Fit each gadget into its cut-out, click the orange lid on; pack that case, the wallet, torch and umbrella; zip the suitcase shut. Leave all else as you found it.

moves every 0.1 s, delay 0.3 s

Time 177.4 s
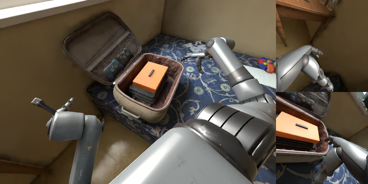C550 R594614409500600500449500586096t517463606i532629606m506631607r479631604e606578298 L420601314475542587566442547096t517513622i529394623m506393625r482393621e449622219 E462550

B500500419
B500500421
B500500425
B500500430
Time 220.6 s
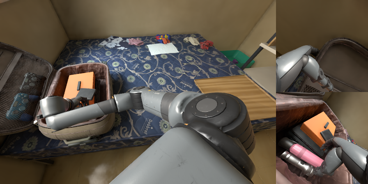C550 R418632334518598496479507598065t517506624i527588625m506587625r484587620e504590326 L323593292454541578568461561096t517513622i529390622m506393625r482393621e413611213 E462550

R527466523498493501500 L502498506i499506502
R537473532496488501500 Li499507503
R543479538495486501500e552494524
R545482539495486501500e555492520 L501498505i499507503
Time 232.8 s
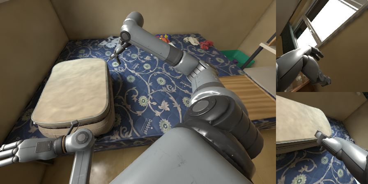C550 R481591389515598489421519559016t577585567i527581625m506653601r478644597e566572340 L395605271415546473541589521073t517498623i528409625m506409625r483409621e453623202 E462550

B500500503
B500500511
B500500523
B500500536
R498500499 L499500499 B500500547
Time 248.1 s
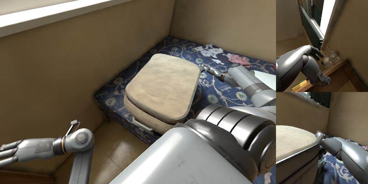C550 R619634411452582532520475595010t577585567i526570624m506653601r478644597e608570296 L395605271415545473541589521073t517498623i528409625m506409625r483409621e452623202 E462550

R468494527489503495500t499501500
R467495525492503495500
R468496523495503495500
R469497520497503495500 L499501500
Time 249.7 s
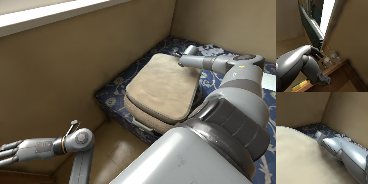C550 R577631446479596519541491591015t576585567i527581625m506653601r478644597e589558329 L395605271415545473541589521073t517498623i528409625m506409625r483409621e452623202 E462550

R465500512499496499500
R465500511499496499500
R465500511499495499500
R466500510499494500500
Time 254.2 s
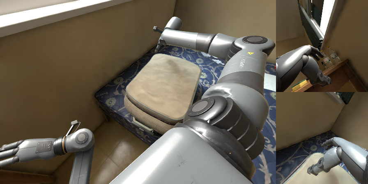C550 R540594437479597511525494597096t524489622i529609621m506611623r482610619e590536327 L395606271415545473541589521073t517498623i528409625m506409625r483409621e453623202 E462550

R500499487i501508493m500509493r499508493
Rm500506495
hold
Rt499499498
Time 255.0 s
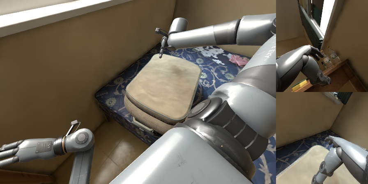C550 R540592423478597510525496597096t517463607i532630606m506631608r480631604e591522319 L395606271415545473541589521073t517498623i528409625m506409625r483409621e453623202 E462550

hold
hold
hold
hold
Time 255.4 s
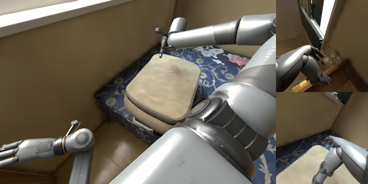C550 R540592423478597510525496597096t517463606i532630606m506631608r480631604e591522319 L395606271415545473541589521073t517498623i528409625m506409625r483409621e453623202 E462550

hold
hold
hold
hold
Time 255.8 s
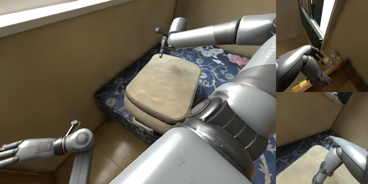C550 R540592423478597510525496597096t517463606i532630606m506631608r480631604e591522319 L395606271415545473541589521073t517498623i528409625m506409625r483409621e453623202 E462550

done
